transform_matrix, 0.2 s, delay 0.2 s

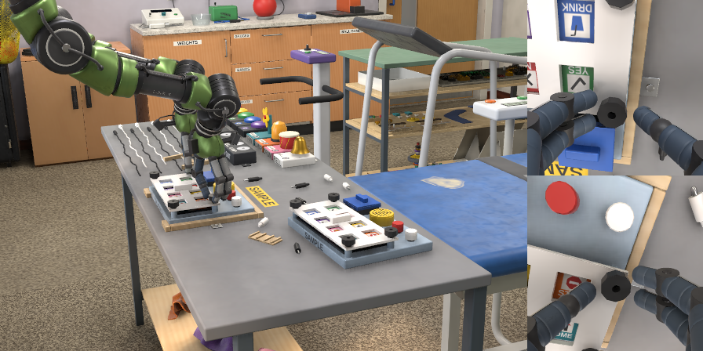R 547 -115 865, 4 -8 -100, 39 -92 9, 31, tips 0 -25 145, 12 23 146, -12 23 146. L 548 121 866, 0 -9 -100, 3 100 -9, 31, tips 0 25 145, 12 -24 147, -12 -24 146. Base. Camera 196 -1605 1387, 29 91 -30, 95 -31 -3
right matrix: 0.921 0.388 0.039 0.547 0.390 -0.917 -0.081 -0.115 0.004 0.090 -0.996 0.865; gripper: 0.031; thumb: 0.000 -0.025 0.145; index: 0.012 0.023 0.146; middle: -0.012 0.023 0.146
left matrix: -1.000 0.030 0.002 0.548 0.029 0.995 -0.091 0.121 -0.005 -0.091 -0.996 0.866; gripper: 0.031; thumb: 0.000 0.025 0.145; index: 0.012 -0.024 0.147; middle: -0.012 -0.024 0.146
base: 0.000 0.000 0.000

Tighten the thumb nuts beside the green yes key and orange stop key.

right matrix: 0.167 0.982 0.086 0.545 0.986 -0.167 -0.015 -0.116 -0.001 0.087 -0.996 0.865; middle: -0.012 0.023 0.147
left matrix: -0.568 -0.820 0.076 0.545 -0.823 0.566 -0.044 0.120 -0.007 -0.087 -0.996 0.866; thumb: 0.000 0.025 0.146
